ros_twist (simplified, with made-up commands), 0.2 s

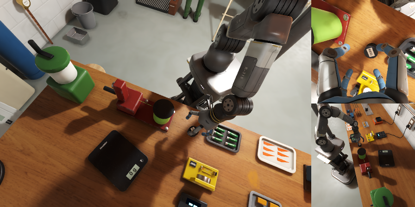R 272 263 94, 25 -10 -96, -39 90 -20, 82, tips 0 -48 123, 48 0 123, 0 48 123, -48 0 123. Camera 538 362 721, -20 -38 -90, -93 37 5

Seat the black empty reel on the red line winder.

twist: {linear: {x: -0.010, y: 0.028, z: -0.092}, angular: {x: -0.01, y: -0.04, z: 0.09}}
gripper: {position: 0.082}
thumb: {thumb_x: 0.000, thumb_y: 0.000, thumb_z: 0.000}
index: {index_x: 0.000, index_y: 0.000, index_z: 0.000}
middle: {middle_x: 0.000, middle_y: 0.000, middle_z: 0.000}
ring: {ring_x: 0.000, ring_y: 0.000, ring_z: 0.000}
